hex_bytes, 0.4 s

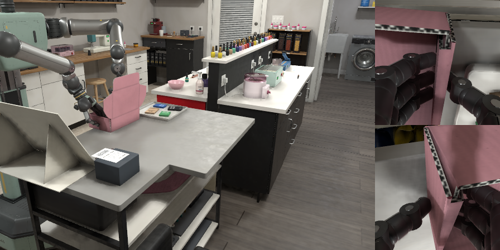R -434 549 1448, 50 86 -2, 39 -20 90, 16, tips 0 -15 143, 23 21 146, 0 18 146, -23 16 145. L -331 548 1640, 16 98 -10, 49 0 87, 4, tips 0 13 144, 23 -9 146, 0 -9 146, -23 -9 146. Base. Camera 588, 0 36 93, 100 -1 0

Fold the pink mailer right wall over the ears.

800800800800800800FFD8008267EC8007E27F28007E77F78007E17F3800800800800800800FFF800800800800800800800800800800800800800800800
